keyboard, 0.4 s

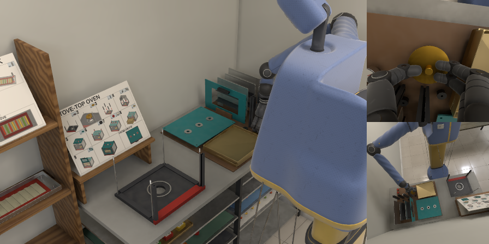R 405 1418 2131, -1 100 0, -66 0 -75, 27, tips 0 -25 158, 15 25 159, -15 24 159. Base. Camera 1440, -1 54 84, 100 2 0

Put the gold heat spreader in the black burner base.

> x8 thumb 0 3 0 index 0 -3 0 middle 0 -5 0
